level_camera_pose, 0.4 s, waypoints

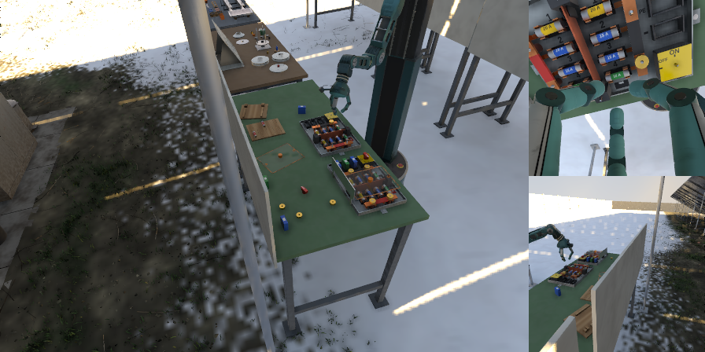R 301 896 1399, -4 100 -1, 54 3 84, 34, tips 0 -25 152, 22 13 152, -22 13 152. Base. Camera 1890, -6 69 72, 100 9 0
R575724600496600499554503584034t500500500i500500500m500500500 B500500500

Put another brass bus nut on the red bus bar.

R575724600496600499554503584035m501499500 B503500505
